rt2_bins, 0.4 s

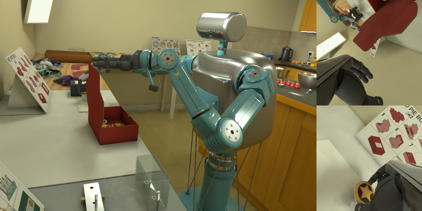R 671 -477 50, 0 0 -100, 98 20 0, 31, tips 15 14 124, 15 78 125, 7 44 70. L 681 152 330, 100 6 0, -6 99 14, 45, tips 15 -17 124, 21 -77 125, 4 -77 125. Base. Camera 784 923 458, -36 -88 -31, -93 35 10

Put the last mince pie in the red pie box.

0 111 194 150 129 128 174 214 128 128 128 128 128 128 128 128 126 128 128 128 128 128 128 134 128 128 128 128 128 128 128 128 128 128 128 128
